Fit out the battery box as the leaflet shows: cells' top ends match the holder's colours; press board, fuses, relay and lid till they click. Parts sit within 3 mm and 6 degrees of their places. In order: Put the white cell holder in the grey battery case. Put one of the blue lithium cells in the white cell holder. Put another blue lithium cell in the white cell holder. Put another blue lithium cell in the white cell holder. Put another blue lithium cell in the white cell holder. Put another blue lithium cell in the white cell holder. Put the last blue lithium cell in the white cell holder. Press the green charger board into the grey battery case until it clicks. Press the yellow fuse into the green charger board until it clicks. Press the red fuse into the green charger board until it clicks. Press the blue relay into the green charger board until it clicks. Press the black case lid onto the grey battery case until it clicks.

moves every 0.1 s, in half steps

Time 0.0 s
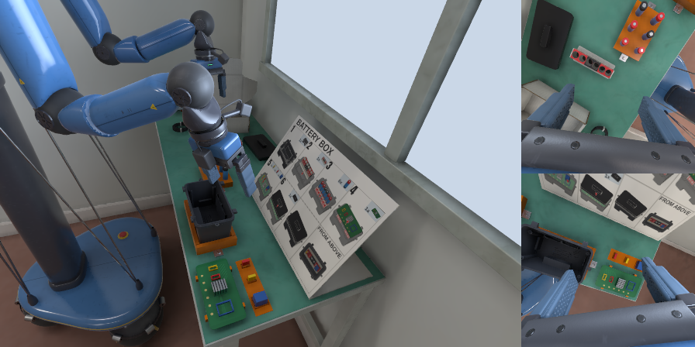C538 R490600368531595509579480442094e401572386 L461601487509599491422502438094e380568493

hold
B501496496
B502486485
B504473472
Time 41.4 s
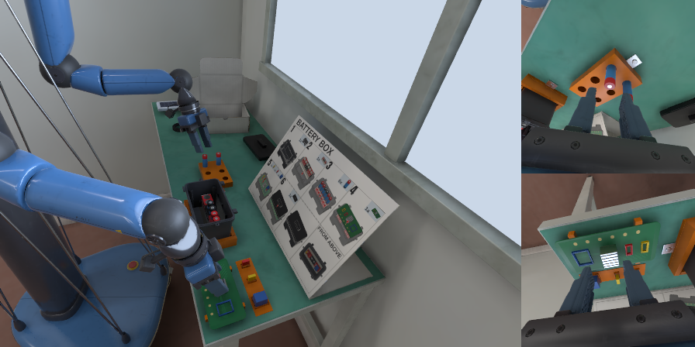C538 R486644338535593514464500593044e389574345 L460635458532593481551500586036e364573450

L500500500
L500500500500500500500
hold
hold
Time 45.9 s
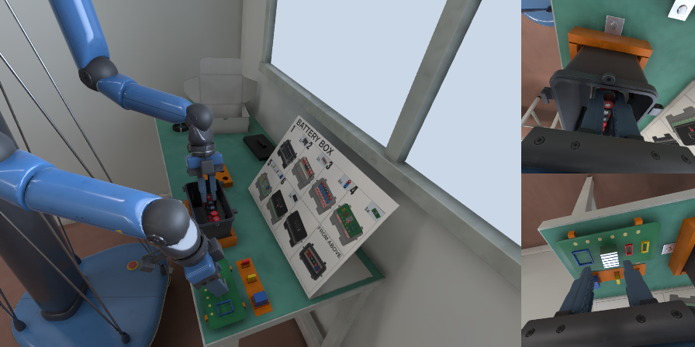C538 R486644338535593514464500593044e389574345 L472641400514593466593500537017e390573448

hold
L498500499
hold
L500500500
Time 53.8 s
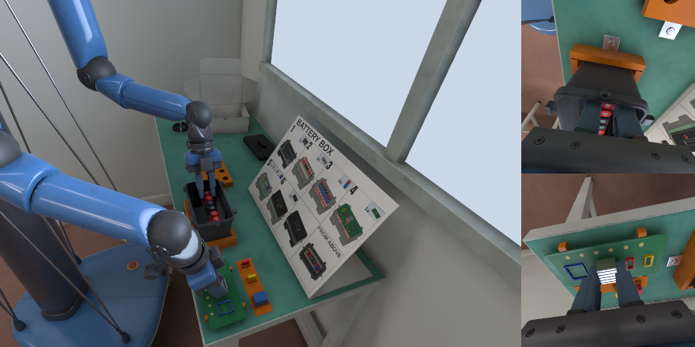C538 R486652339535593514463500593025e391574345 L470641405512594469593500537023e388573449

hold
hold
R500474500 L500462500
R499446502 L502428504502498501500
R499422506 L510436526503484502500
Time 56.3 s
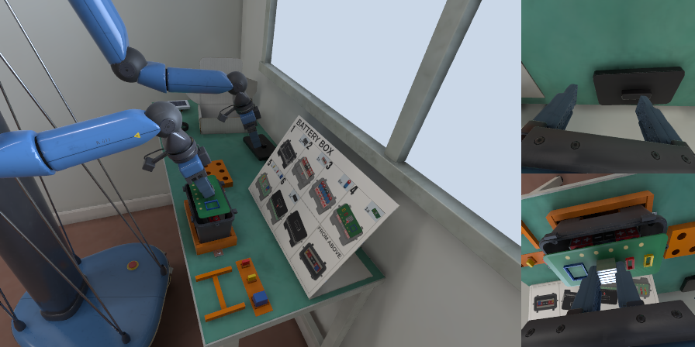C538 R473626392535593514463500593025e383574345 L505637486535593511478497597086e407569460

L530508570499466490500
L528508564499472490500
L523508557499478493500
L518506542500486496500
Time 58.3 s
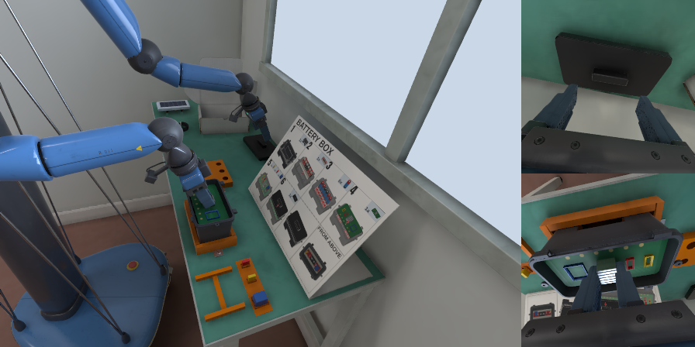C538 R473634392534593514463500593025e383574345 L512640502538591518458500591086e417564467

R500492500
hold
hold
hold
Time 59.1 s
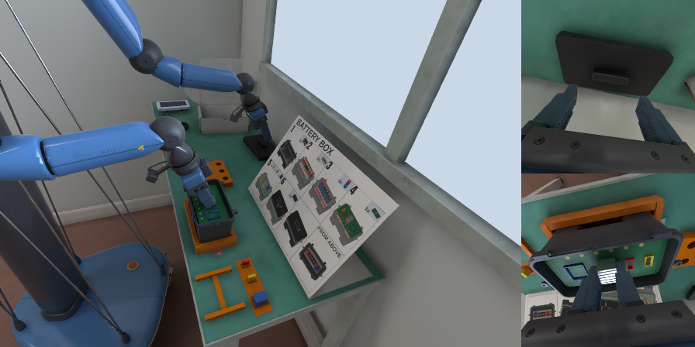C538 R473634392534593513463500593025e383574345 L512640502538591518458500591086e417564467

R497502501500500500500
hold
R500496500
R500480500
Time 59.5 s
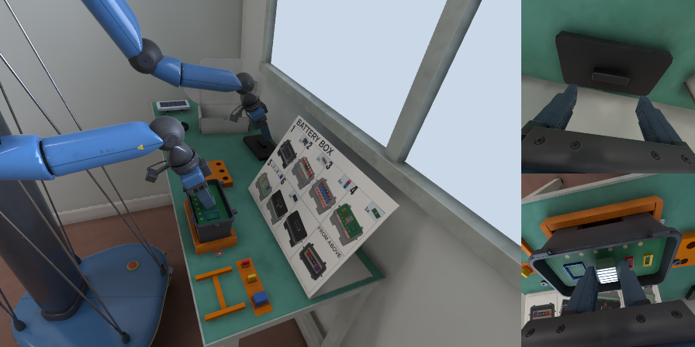C538 R473634392534593513463500593034e383574345 L512640502538591518458500591086e417564467

R503464495
R521462471
R540470445501500498500
R550486432
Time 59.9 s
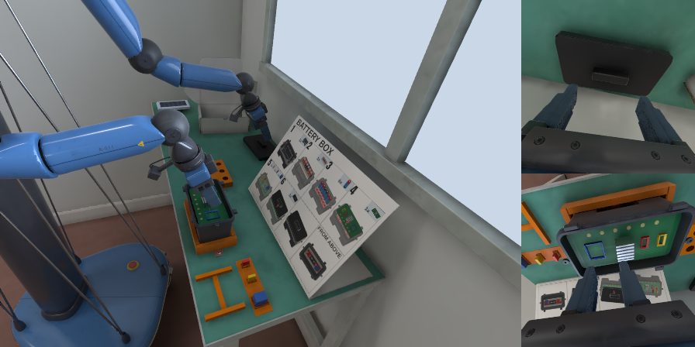C538 R479626384535593514463500593034e384574345 L512640502538591518458500591086e417564467

R556504426500500500492
R557514424
R557514427499500497500
R555516428
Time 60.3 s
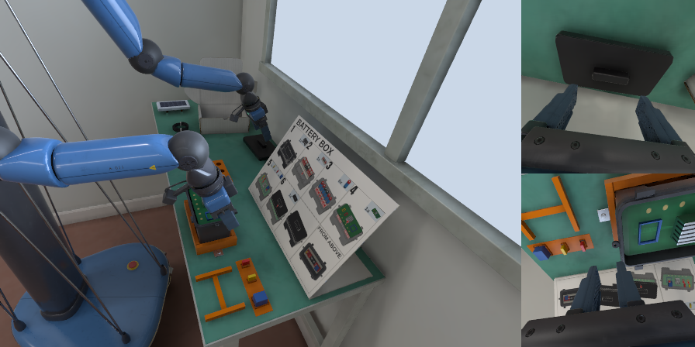C538 R492629367535592514463500593026e391574347 L512640502538591518458500591086e417564467

R553520427
R552530428
R548540435501500498500
R537548450
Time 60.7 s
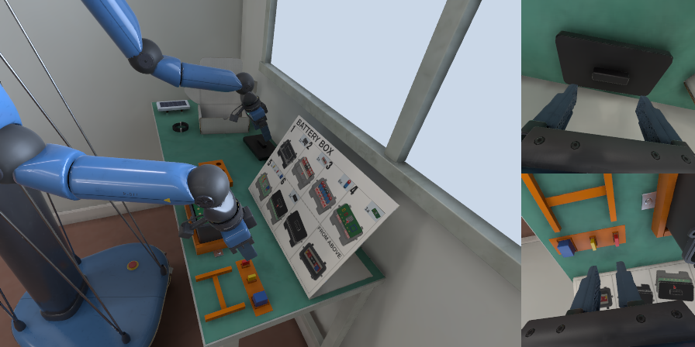C538 R503637352536592515462499593026e401572345 L512640502538591518458500591086e417564467

R526552466
R513544482
R504532493
R500516500
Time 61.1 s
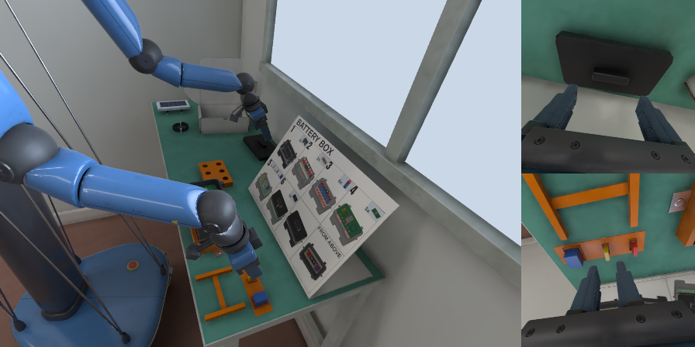C538 R506646348536592515462500593026e407571344 L512640502538591518458500591086e417564467

hold
hold
hold
R498522499
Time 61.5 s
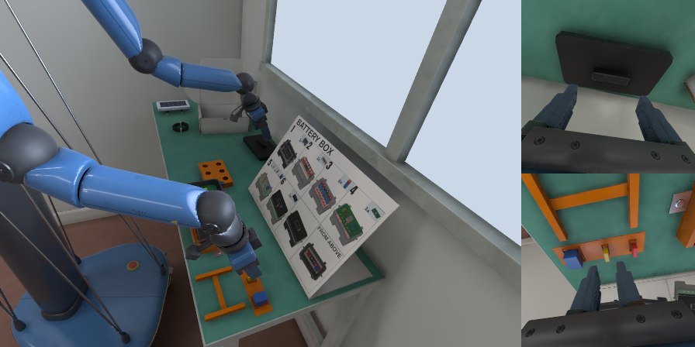C538 R505647348536592515463500593026e407571344 L512640502538591518458500591086e417564467

R497542498500500500489
R498540499
R500528500
R500514500
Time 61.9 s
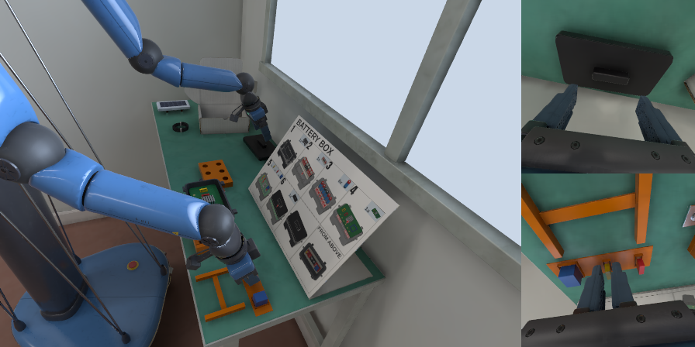C538 R505655348536592515462500593015e410570344 L512640502538591518458500591086e417564467

hold
hold
R498498499500500500485
hold
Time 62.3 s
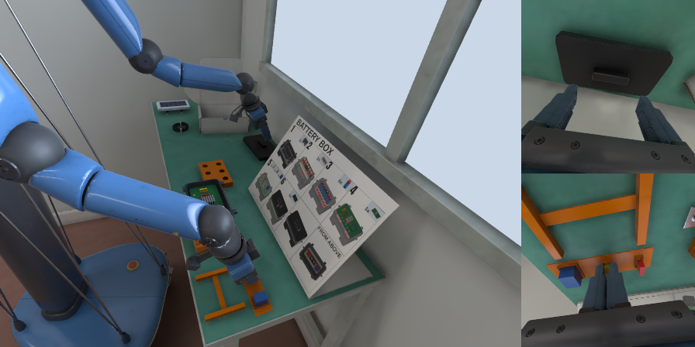C538 R505655348536592515462500593006e410570344 L512640502538591518458500591086e417564467

hold
hold
R500496500
R500482500
R499462502
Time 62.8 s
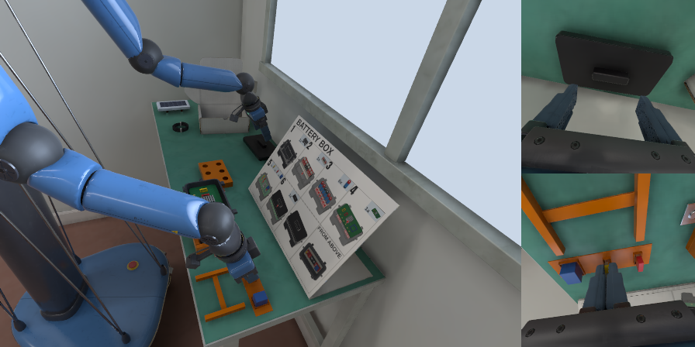C538 R505652348536592515463500593006e409570344 L512640502538591518458500591086e417564467

R495432509
R487410518
R474412538
R463428557500500500500
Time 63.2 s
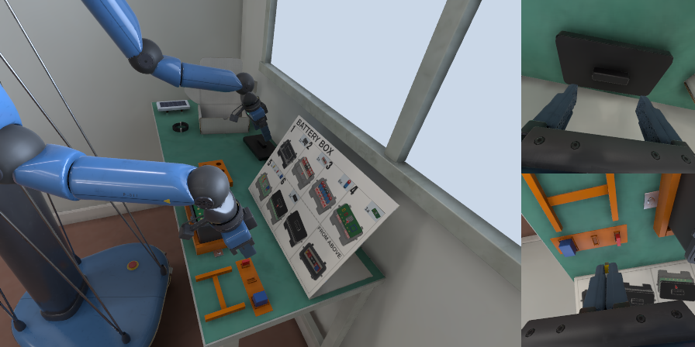C538 R501634354536592514463500593006e401572345 L512640502538591518458500591086e417564467

R452450572
R447470582
R444484588
R442492587
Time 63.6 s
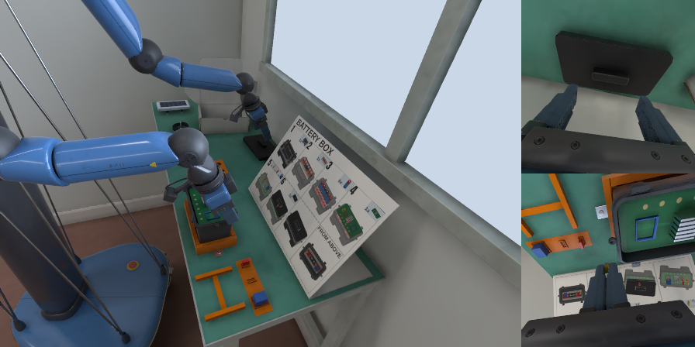C538 R489628372536592514463501593006e391574347 L512640502538591518458500591086e417564467

R442494587
R444494588
R442496587
R443498585
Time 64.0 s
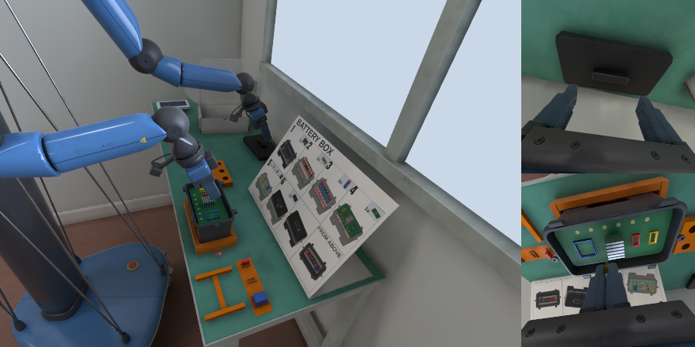C538 R476627392537592514463501593006e385574346 L512640502538591518458500591086e417564467

R449502579
R455506567
R470512545
R483514525
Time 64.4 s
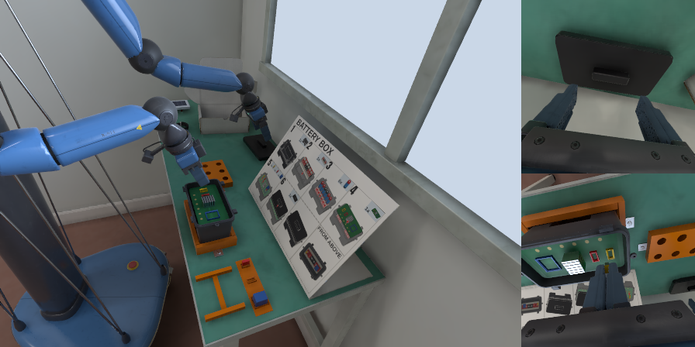C538 R468628405536592514463500593006e384574346 L512640502538591518458500591086e417564467

R493510512
hold
hold
hold
R499510497500502500500
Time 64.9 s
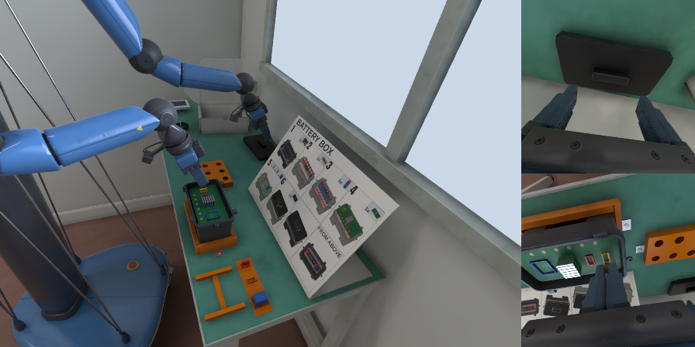C538 R467629406536592515463500593006e385574346 L512640502538591518458500591086e417564467

R499522497
R501522498
R501516498
R500512500
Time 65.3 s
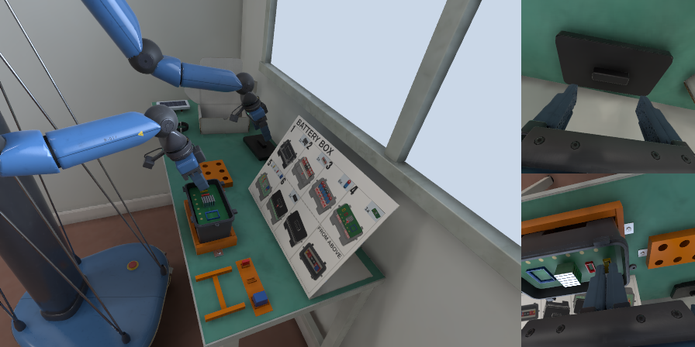C538 R468634405536592514463500593006e385574346 L512640502538591518458500591086e417564467

R500514500
R498532499
R498546499
R499524497
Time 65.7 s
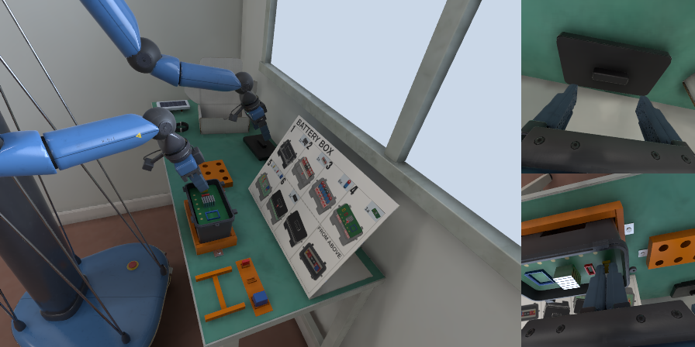C538 R467634405539591515464500593006e385573346 L511639502538591518458500591086e417563467

R499498497
R501492498
hold
R498492499
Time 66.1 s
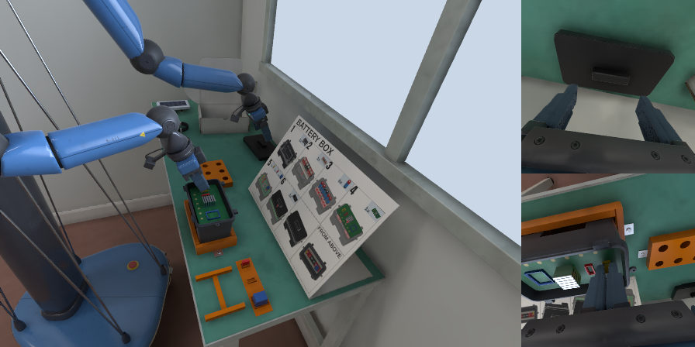C538 R468634405535593514463500593006e385574346 L513640503537591518458500591086e417564467

hold
hold
hold
R502502501
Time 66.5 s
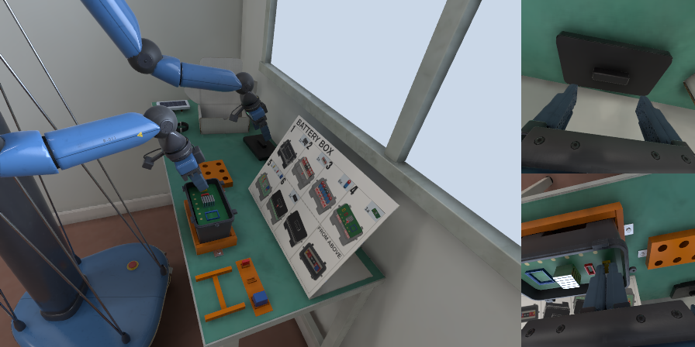C538 R467634405536592515463499593006e385574346 L512639502538591518458500591086e417564467

R500504500498500499510
R498502499498500499508
hold
hold
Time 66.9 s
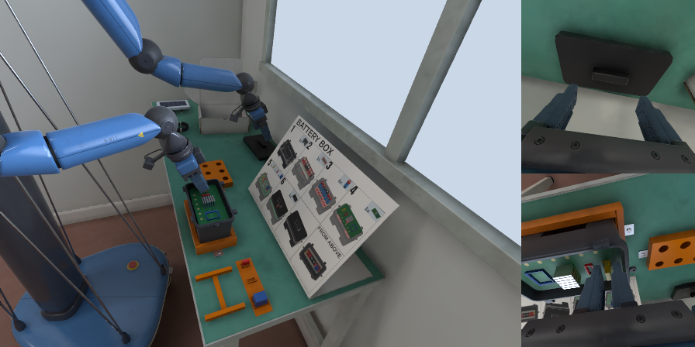C538 R467634405536592514463500593014e385574346 L512640502538591518458500591086e417564467

R500498500
R500480500
R505460496
R521458471
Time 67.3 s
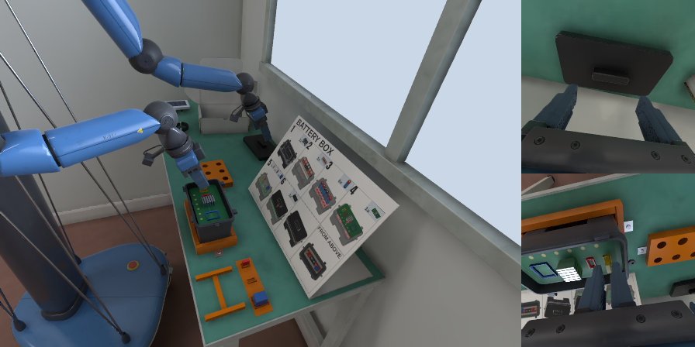C538 R468630405536592514463500593014e385574346 L512640502538591518458500591086e417564467

R540464442
R551480426
R558496422500500500512
R559504421
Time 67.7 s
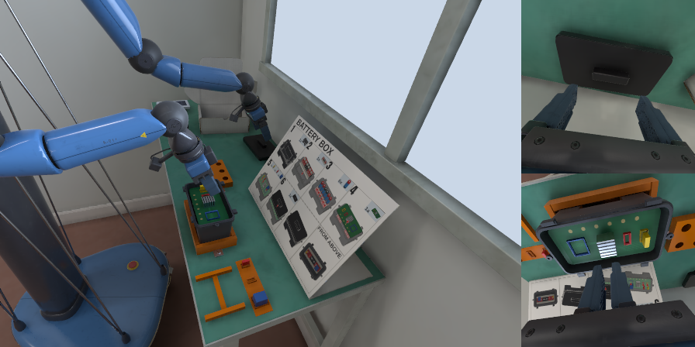C538 R479625390536592514463500593014e386574346 L512640502538591518458500591086e417564467

R559506421
R559508421
R556514421
R554526425
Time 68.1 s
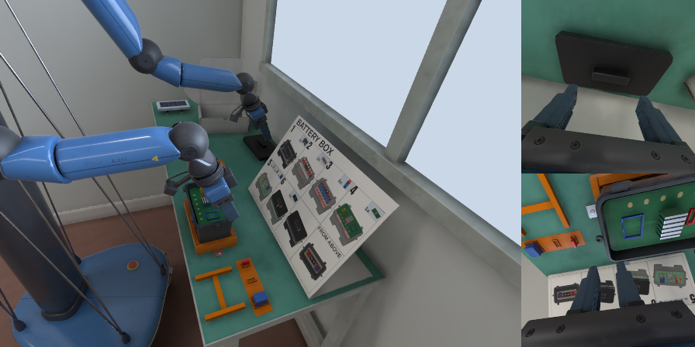C538 R492627372536592515463500593026e392573347 L512640502538591518458500591086e417564467

R548540431
R538554446
R524560465
R512550484
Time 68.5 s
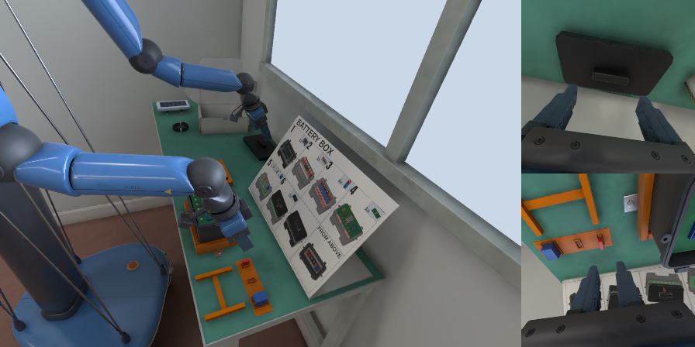C538 R500639360536592514463500593026e400572347 L512640502538591518458500591086e417564467

R503536495
R501518498
hold
hold
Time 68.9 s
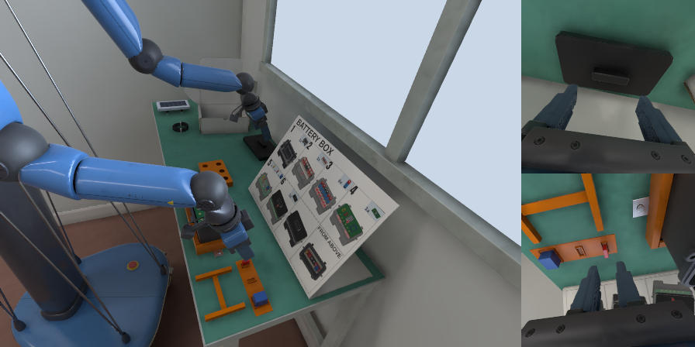C538 R501644359536592514463500593026e402572347 L512640502538591518458500591086e417564467

R500532500
R501560498500498500489
R499552497
R500530500
